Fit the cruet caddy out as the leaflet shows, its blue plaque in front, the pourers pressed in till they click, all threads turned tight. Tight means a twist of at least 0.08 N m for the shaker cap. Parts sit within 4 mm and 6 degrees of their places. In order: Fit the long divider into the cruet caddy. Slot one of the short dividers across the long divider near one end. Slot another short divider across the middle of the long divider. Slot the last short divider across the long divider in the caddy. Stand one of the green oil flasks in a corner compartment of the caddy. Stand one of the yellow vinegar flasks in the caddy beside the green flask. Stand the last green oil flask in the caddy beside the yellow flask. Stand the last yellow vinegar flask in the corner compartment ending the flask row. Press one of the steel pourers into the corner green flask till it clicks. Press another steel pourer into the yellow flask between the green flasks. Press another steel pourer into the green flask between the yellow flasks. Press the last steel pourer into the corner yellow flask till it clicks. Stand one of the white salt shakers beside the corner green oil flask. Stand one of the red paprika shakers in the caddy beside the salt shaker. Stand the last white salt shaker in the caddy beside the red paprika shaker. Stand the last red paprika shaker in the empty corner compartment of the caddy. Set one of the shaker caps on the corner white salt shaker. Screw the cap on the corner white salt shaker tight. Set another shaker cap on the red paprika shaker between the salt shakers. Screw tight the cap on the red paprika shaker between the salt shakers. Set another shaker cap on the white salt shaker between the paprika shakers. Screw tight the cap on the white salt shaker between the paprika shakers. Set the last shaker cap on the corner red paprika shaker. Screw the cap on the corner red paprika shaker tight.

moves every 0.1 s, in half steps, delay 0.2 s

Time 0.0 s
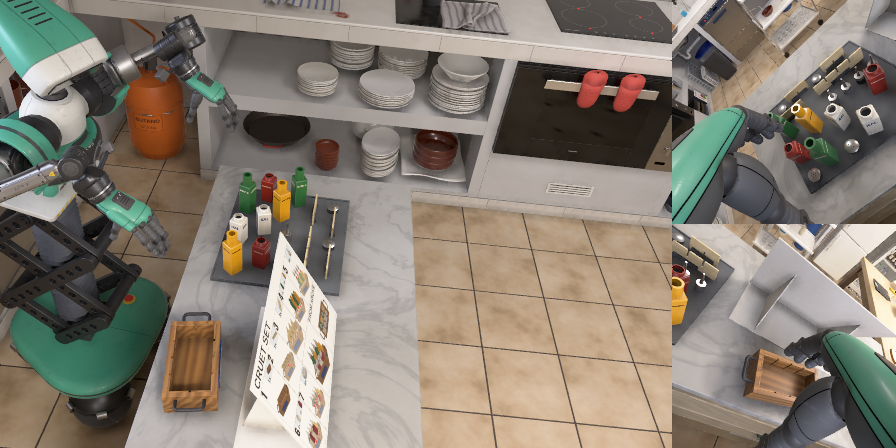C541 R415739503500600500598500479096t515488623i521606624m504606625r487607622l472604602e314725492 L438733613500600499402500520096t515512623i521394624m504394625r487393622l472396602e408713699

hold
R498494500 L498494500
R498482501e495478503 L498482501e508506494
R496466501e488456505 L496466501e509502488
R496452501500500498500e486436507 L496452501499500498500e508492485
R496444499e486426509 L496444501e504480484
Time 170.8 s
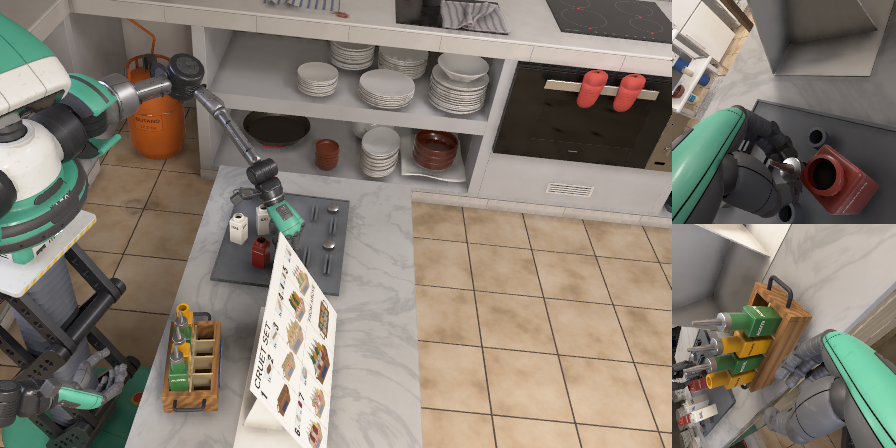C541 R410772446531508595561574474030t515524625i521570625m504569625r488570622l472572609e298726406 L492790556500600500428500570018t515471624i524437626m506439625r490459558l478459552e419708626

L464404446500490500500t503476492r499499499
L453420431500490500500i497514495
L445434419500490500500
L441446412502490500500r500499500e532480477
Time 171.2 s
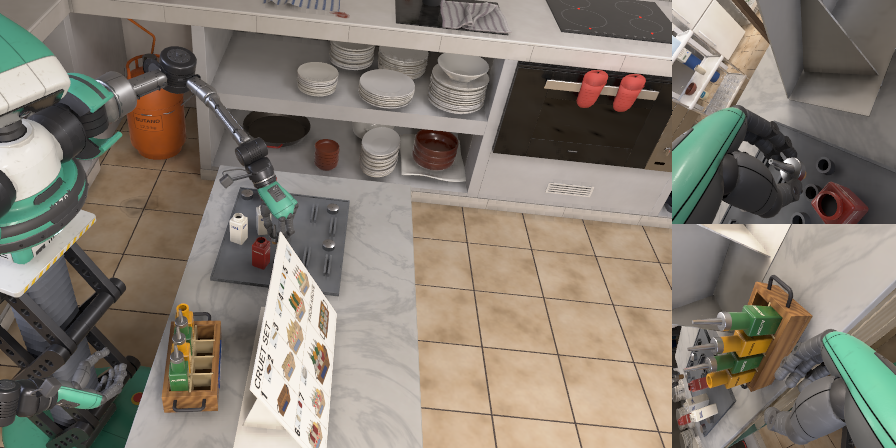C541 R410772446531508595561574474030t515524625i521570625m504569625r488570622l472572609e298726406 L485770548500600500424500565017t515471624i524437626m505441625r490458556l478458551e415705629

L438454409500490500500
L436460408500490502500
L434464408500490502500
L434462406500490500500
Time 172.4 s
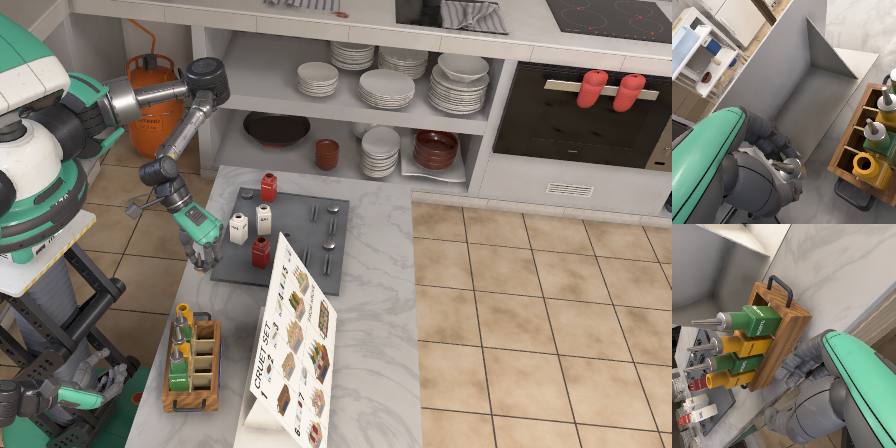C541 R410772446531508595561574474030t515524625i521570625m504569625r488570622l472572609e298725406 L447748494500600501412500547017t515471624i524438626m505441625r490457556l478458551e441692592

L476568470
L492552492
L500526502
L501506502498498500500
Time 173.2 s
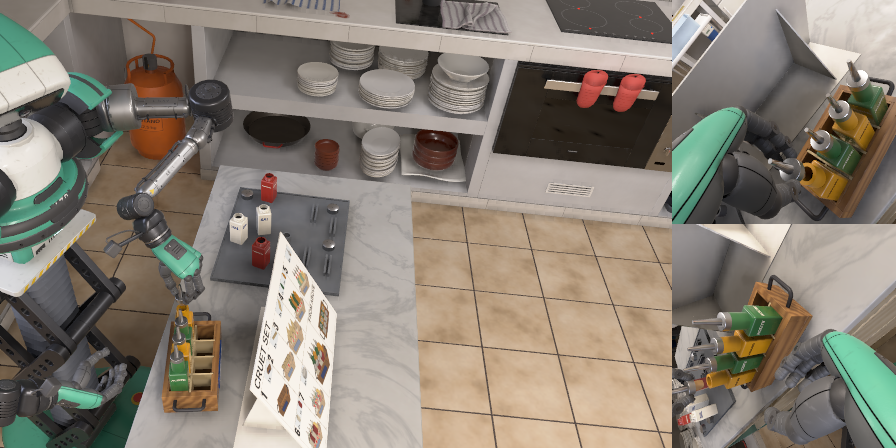C541 R410772446531508595561574474030t515524625i521570625m504569625r488570622l472572609e298725406 L439761484500600500409500541017t514471624i524438626m505440625r490457556l478458551e446697573

L502506500494500501500
L502510500491500502500t504477492m501510496
L500510500
L500508500496500501500
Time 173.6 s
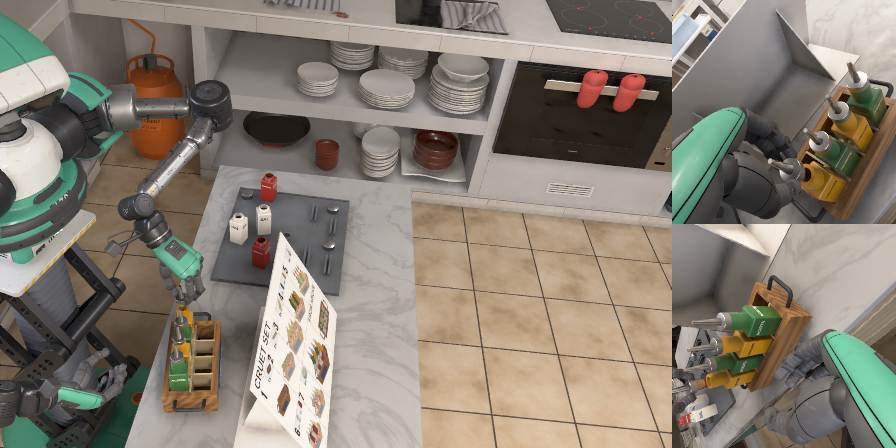C541 R410772446531508595561574474030t515524625i521570625m504569625r488570622l472572609e298725406 L440761484499600498409500541017t514471624i524438626m505440625r490457556l478458551e446697574

L500506500t502483495i498511496m500507497
L500508500
L500510500
L500512500i498511497
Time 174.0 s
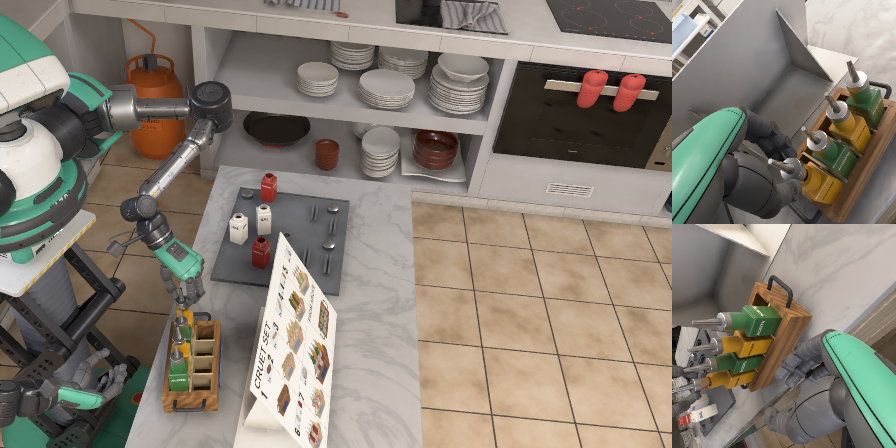C541 R410772446531508595561574474030t515524625i521570625m504569625r488570622l472572609e298725406 L440763483499600495409501541018t515471624i524437626m507440625r490457556l478458551e446699576

L500510500
L500506500
hold
hold
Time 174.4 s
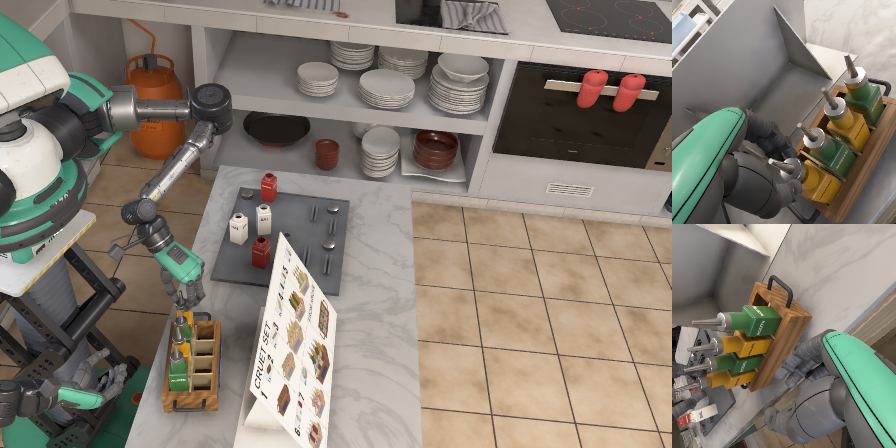C541 R410772446531508595561574474030t515524625i521570625m504569625r488570622l472572609e298725406 L440765483499600495409501541018t515472624i524437626m507440625r490457556l478458551e446700576

hold
L500502500
L500506500502500499500
L500510500e501496494
L500512500
L500512500
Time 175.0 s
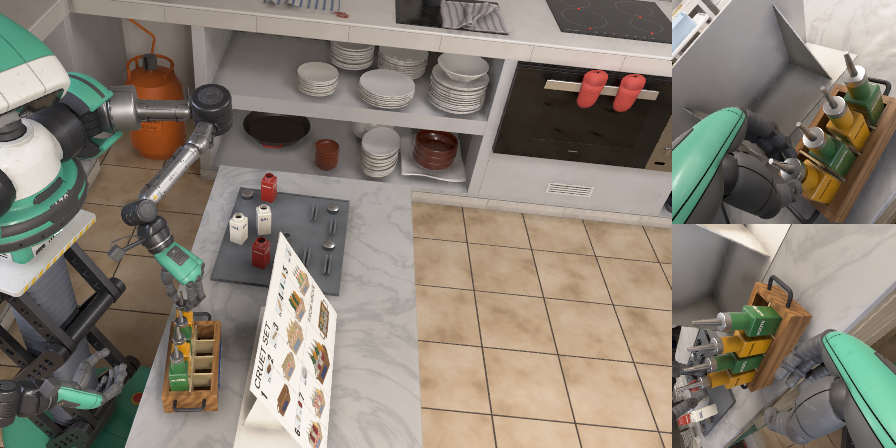C541 R410772446531508595561574474030t515524625i521570625m504569625r488570622l472572609e298725406 L440766483499600496409501541018t515472624i524437626m507440625r490457556l478458551e446701575

L500512500t503481494i498511496
L500516502t503479494i498512496m499508497
L500520502t503477492i498513495m499510496
L500524502t503475492i498514495
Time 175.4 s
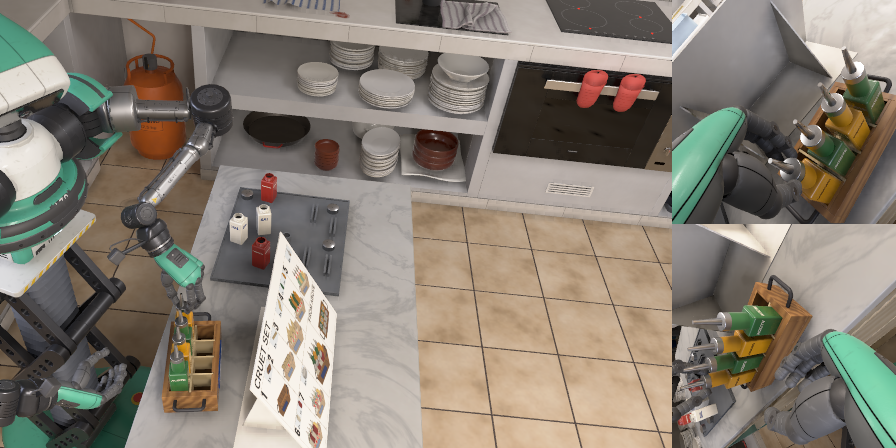C541 R410772446531508595561574474030t515524625i521570625m504569625r488570622l472572609e298725406 L440767483500600496409501542018t515472624i524438626m507440625r490457556l478458551e446700574

L500526500502500500500t503476492
L500526500i497513496m500511495
L502500499500500500500
L500498500501500502500
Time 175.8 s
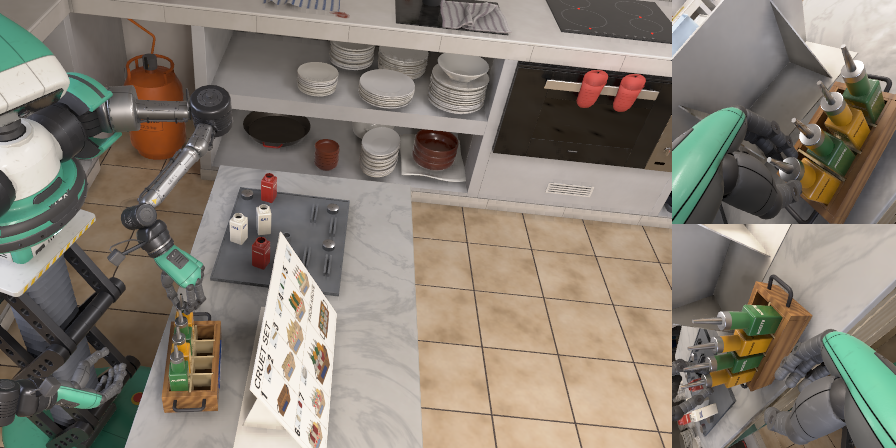C541 R409772446531508595562574474030t515524625i521570625m504569625r488570622l472572609e298725406 L440768483500600495409502542017t515472624i525438625m506441624r490457556l478458551e446701574

hold
hold
hold
hold
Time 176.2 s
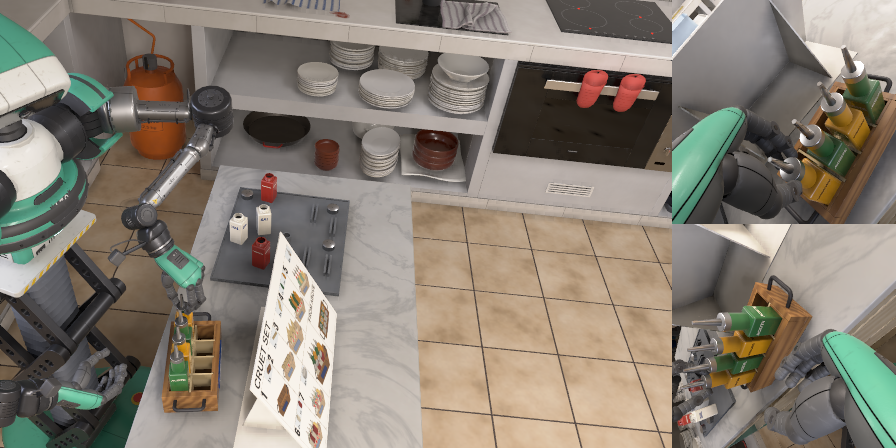C541 R410772445531508595561574474030t515524625i521570625m504569625r488570622l472572609e298725406 L440768483500600496409501542017t515472624i524438626m507441625r490457556l478458551e446701574

L500502502t502480494i498510496m499509496
L500500502t501492498i499504499m500503499
Lt500501500i500499500m500499500
L500498500t500501500i500499500
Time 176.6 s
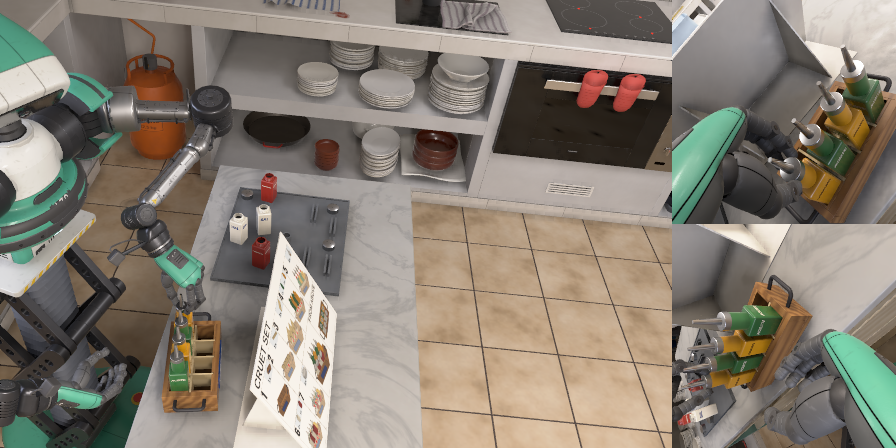C541 R410772446531508595561574474030t515524625i521570625m504569625r488570622l472572609e298725406 L440768483500600496409501542018t515472624i524438626m506441625r490457556l478458551e446701574

L500496500t500502500i500498500m500498500
Lt500502500i500498500m500497500
Lt500504500i500494500m500493500r500501501l500500501
Lt500506500i499492500m500490500r500502504l500502504
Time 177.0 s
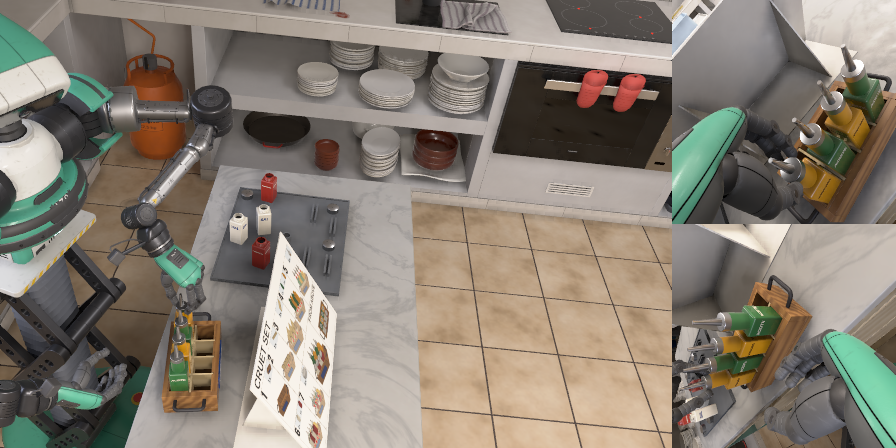C541 R410772446531508595561574474030t515524625i521570625m504569625r488570622l472572609e298725406 L440768484500600496409501542022t515475624i525436626m506439625r490457556l478458551e446701575

Lt500504500r500501503l500501503
Lt500501500r500501506l501502505
Ll500500503
L501482504500504500500r500500504l500500503
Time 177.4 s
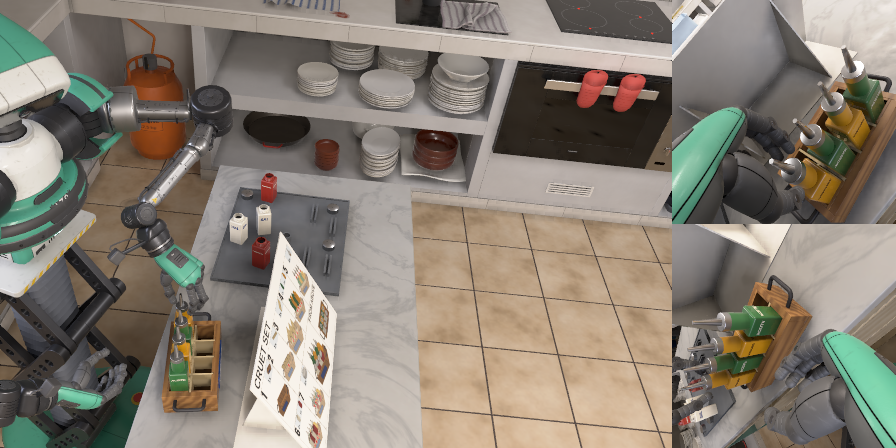C541 R410772446531508595561574474030t515524625i521570625m504569625r488570622l472572609e298725406 L440768483500600496409501542036t515480624i524428626m506430625r490459559l478460554e446701575

L502452511500510498500r500500502l500500502
L507438530499518496500t500505500i500495500m500494501r500500502
L512452561498530493500l501500501e476474599
L517474584496536493500t500504500m500496500l501500501e460488632
